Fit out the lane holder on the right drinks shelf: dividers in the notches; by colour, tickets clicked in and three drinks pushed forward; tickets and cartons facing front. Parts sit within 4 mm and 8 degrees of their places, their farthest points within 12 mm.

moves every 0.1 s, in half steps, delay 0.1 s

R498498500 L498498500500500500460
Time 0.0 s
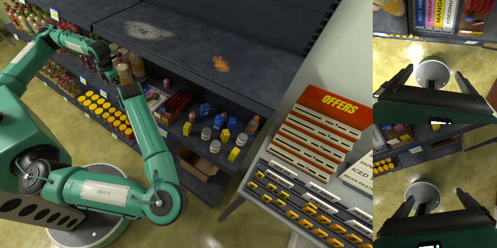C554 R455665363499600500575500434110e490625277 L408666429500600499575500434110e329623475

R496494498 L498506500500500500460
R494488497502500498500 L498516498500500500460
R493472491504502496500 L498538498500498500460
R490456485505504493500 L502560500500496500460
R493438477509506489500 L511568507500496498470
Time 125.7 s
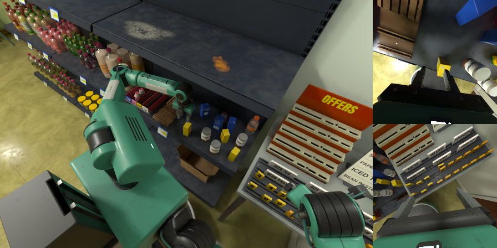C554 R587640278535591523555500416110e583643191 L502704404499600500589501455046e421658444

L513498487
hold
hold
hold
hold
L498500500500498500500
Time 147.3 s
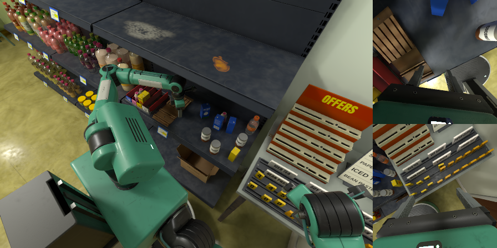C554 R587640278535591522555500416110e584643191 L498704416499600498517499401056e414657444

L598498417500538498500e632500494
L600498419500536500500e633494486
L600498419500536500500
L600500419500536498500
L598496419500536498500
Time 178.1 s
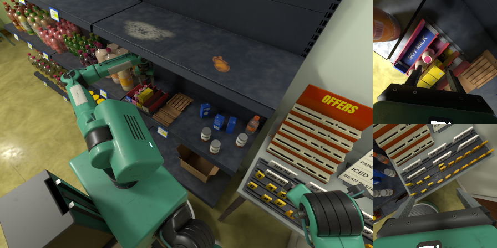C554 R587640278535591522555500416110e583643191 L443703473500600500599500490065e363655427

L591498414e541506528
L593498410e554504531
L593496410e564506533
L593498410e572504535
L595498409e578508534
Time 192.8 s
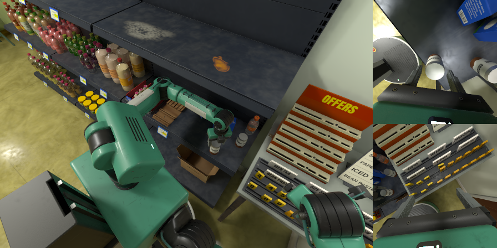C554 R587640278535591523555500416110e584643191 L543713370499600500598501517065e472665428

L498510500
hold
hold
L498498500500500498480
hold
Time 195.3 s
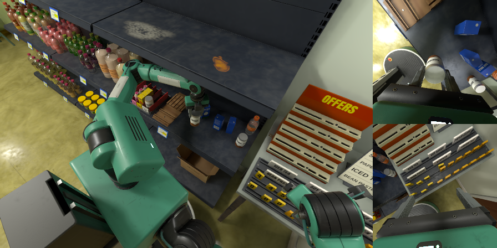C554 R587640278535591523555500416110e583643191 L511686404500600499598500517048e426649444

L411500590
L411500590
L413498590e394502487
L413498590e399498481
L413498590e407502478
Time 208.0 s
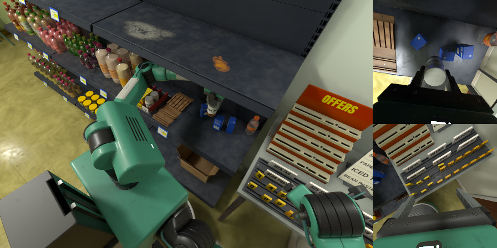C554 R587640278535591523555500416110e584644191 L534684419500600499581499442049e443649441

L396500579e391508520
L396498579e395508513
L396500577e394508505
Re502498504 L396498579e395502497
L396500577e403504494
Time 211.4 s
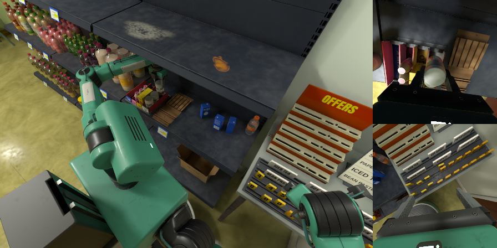C554 R587640278535591523555500416110e583643191 L459703475500600499581500442049e376656434

L495544492
L495544492
L497538494
L498524498
L500512498
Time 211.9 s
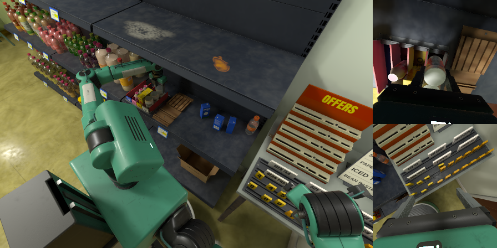C554 R587640278535591523555500416110e583643191 L459715474500600499581500442049e375658434

L500502498
L500498498
hold
hold
L500500498500500500512
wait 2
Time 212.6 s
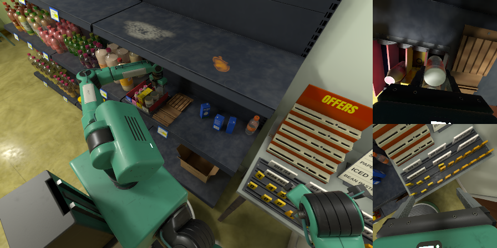C554 R587640278535591523555500416110e583643191 L459715473500600499581500442060e375658434

L498498500
L498492500
L498484498
L500466498
L500446498
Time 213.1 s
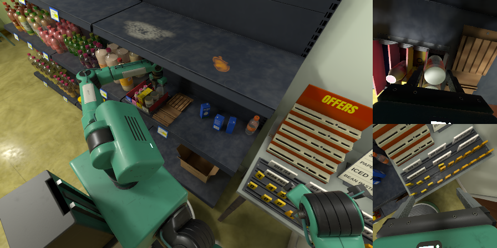C554 R587640278535591523555500416110e583643191 L459711474500600499581499442061e375658434

L502436498
L508440495500498500500
L523456486500492500500
L544476475500484500500e532492515
L565490465500478500500
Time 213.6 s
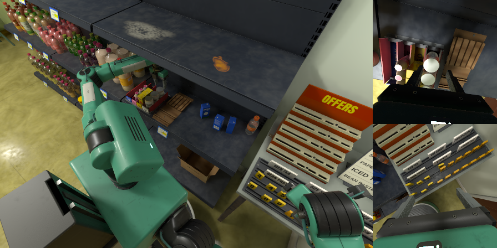C554 R587640278535591523555500416110e583643191 L466699470500600499586499449061e379655436

L586496455500470500500
L601498445500466500500
L606500440500464500500
L608500440500462500500e597498522
L608498440500462500500
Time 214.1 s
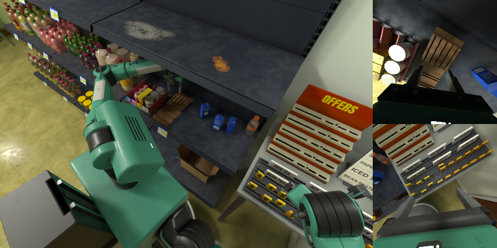C554 R587640278535591522555500416110e584643191 L494700456499600499598500479061e401656442

L606496440500462500500
L608498440500462498500
L607498442500462498500
L603498445500462498500
L593498450502466500500e597494490
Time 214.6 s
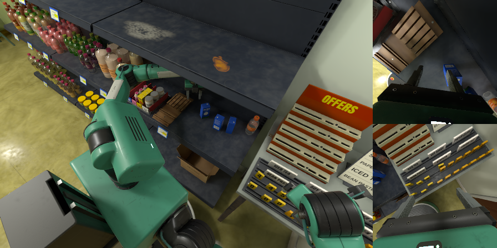C554 R587640278535591523555500416110e584643191 L520699442500600499599500511061e429657443

L576498458502474500500
L551498470500482498500
L528498483500488498500
L511498493
L504498498
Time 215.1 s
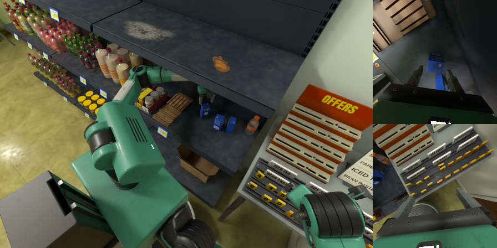C554 R587640278535591523555500416110e584644192 L533699435499600500596501527061e442656441

hold
L498498500
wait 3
L494498501
hold
L496500500
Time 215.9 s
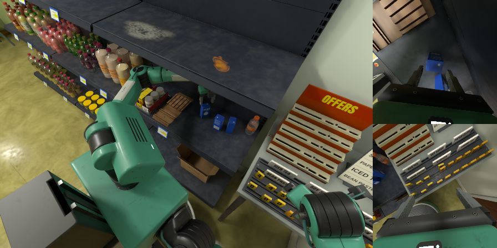C554 R587640278535591523555500416110e584644192 L533699435500600500596500527061e442656441

hold
hold
L498506500500498500500
L496518500500496500500
L496536500500496500500
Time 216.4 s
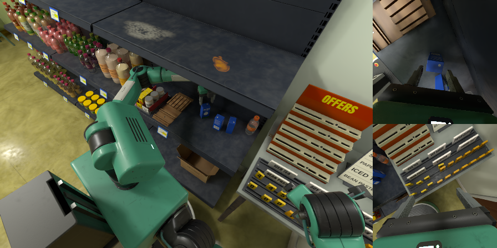C554 R587640278535591523555500416110e584644192 L533701435500600500596500528061e442657441

L498548500
L498542500
L498526500
L498512500
hold
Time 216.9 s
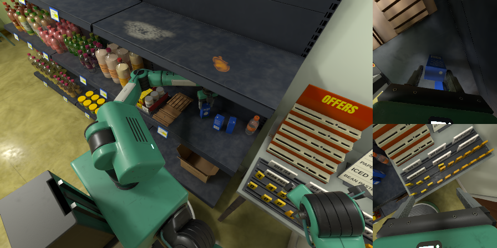C554 R587640278535591523555500416110e584644192 L533710435499600500596501529061e441662441

hold
L498498498500500498484
hold
hold
hold
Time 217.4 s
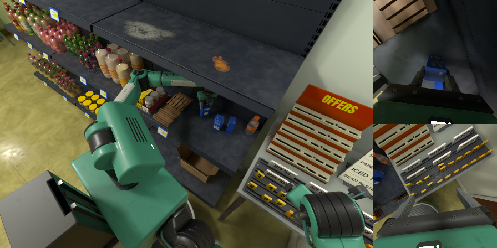C554 R587640278535591523555500416110e584644192 L533711435500600500596500529048e441662441

hold
L498498500500500500496
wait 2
L496488500
L496474500
L494450501e500470502
L486428503500502500500
L467412512500508500500
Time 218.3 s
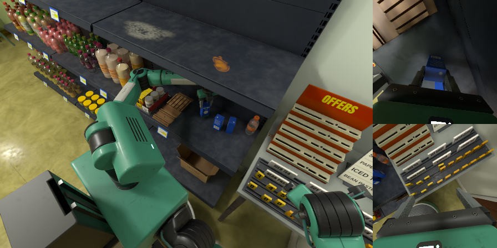C554 R587640278535591523555500416110e584644192 L532701436500600500596500528048e440657442

L444410518500512500500
L416418527500518500500
L397434535500522500500
L383458539498524500500e396490507
L377478539498526500500e385492500
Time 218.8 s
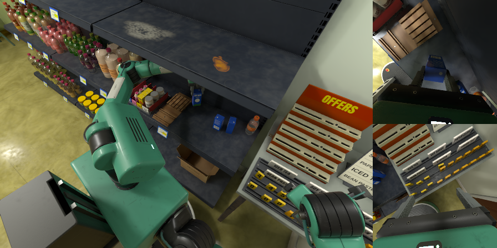C554 R587640278535591523555500416110e583643191 L513683442501600500599500514048e420650444

L375492539500526500500
L376500541500526502500
L376498541500528502500
L375498539500528500500
L375498539500526500500
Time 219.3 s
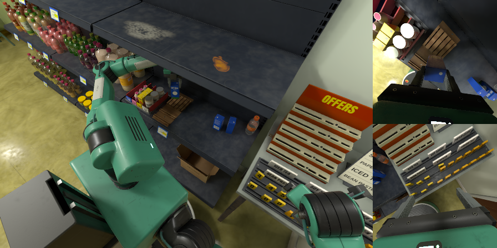C554 R587640278535591523555500416110e583643191 L476682454501600499599499486048e388651439

L377498539500526500500
L380498541500526500500
L377498539500526502500
L377498539500526502500
L379496539500526500500
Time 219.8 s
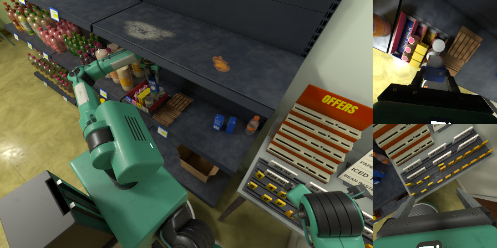C554 R587640278535591523555500416110e583643191 L443682465500600499593499462048e363652427

L381496539500526500500
L385498536500526500500
L403498530502522500500
L424500524502516502500
L451508515500510502500
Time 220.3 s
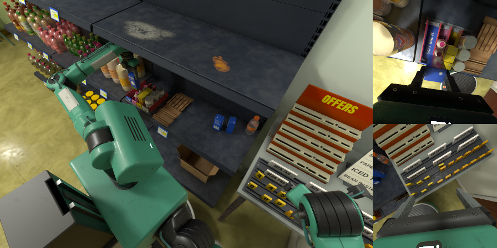C554 R586640278535591523555500416110e584643191 L417682473501600499583499445048e348651415

L475520507500506500500
L490538501
L498548498
L500540498
L500524498
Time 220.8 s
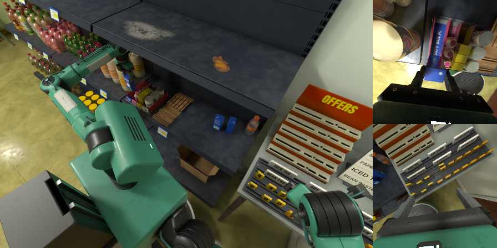C554 R587640278535591522555500416110e584643191 L412692475501600499581499442048e346651412

hold
L500500498
hold
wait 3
L504496496
hold
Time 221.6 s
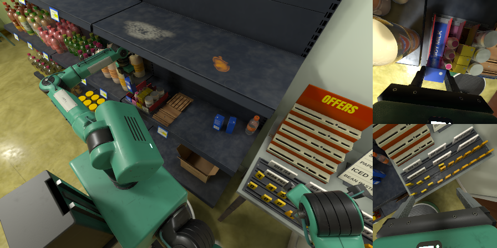C554 R587640278535591523555500416110e584643191 L412694475501600499581499442048e345651412

hold
hold
L498502496
L497510494
L497516494500500502500
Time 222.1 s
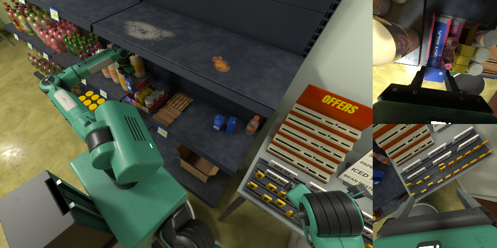C554 R587640278535591523555500416110e584643191 L412696474500600499581499441048e345651411

L498522496
L496534496500500500500
L495544492e493506495
L495544490
L495536492
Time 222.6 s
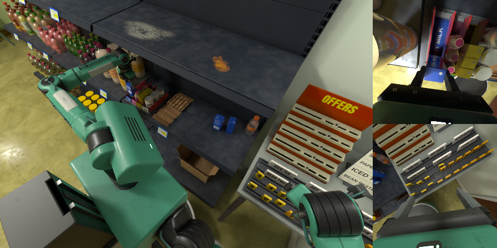C554 R587640278535591522555500416110e584644192 L411706473500600499581500442048e344651410

L495524494
L498512496
L500504498
hold
hold
L500500498500500500510
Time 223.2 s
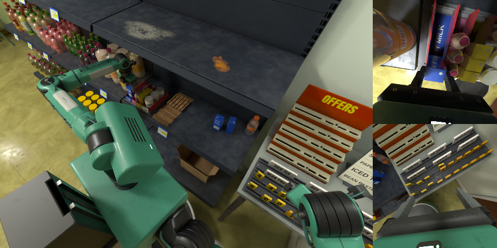C554 R587640278535591523555500416110e584644192 L411709473500600499581500442048e344651410

L500500498500500500506
hold
hold
hold
L500488498
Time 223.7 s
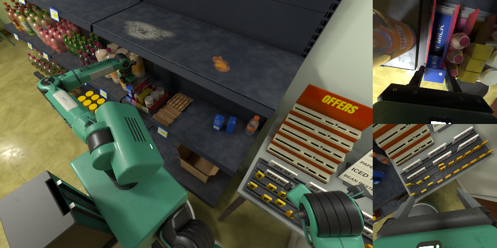C554 R587640278535591523555500416110e584644192 L411710472500600499581500442054e344651410

L500476498
L500458498
L502450498500500500509
L511460493500504500500
L527476487500508500500
